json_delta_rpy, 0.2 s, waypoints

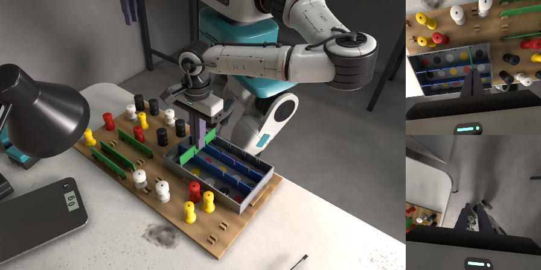R 318 -269 210, 0 0 -100, -84 -54 0, 24. L 357 298 78, 0 0 -100, 35 -94 0, 2. Base. Camera 637 828 669, -36 -64 -68, -87 49 -1

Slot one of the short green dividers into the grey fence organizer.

{"right": {"position": {"x": 0.0, "y": 0.1, "z": 0.2}}, "left": {"position": {"x": -0.1, "y": 0.1, "z": -17.4}, "rotation": {"roll": 0.0, "pitch": -0.1, "yaw": 0.0}, "grip": 0.00}}
